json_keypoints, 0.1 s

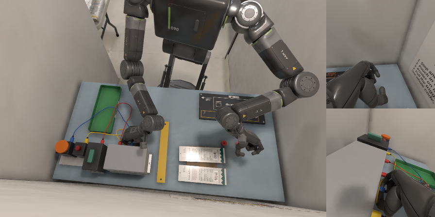R 554 -91 44, 33 5 -94, 15 -99 0, 1, tips 15 36 105, 18 59 109, 6 45 63, -10 43 56, -21 42 51. L 448 415 167, 55 26 -80, 43 -90 1, 17, tips 17 -25 107, 17 -70 108, 6 -44 74, -9 -40 66, -21 -39 59. Base. Camera 683 132 971, -37 -14 -92, -34 94 -1
{"right": {"points": [514.1, -96.9, 156.7, 552.7, -80.7, 43.8, 555.9, -101.6, 43.8], "thumb": [15.5, 35.8, 105.4], "index": [18.1, 59.0, 108.6], "middle": [6.5, 44.9, 62.8], "ring": [-9.8, 42.9, 56.3], "little": [-21.5, 41.7, 50.8]}, "left": {"points": [381.8, 383.8, 262.6, 455.5, 398.3, 167.2, 439.6, 431.5, 167.0], "thumb": [16.9, -24.9, 106.6], "index": [16.8, -69.8, 107.9], "middle": [6.2, -43.5, 74.2], "ring": [-9.4, -39.8, 65.5], "little": [-21.5, -39.2, 59.3]}, "base": [0.0, 0.0, 0.000]}

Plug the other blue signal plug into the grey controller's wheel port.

{"right": {"points": [513.5, -96.4, 156.9, 552.4, -80.6, 44.0, 555.5, -100.3, 44.1], "thumb": [18.5, 39.8, 101.9], "index": [19.6, 53.5, 103.1], "middle": [6.5, 43.9, 69.8], "ring": [-9.8, 40.4, 60.8], "little": [-20.5, 40.2, 56.4]}, "left": {"points": [383.7, 384.3, 261.7, 457.3, 398.6, 166.2, 441.3, 431.8, 166.0], "thumb": [16.9, -24.8, 106.6], "index": [17.0, -70.1, 107.6], "middle": [6.2, -43.7, 73.7], "ring": [-9.5, -40.3, 65.2], "little": [-21.3, -39.4, 59.5]}, "base": [0.3, 0.1, 0.001]}
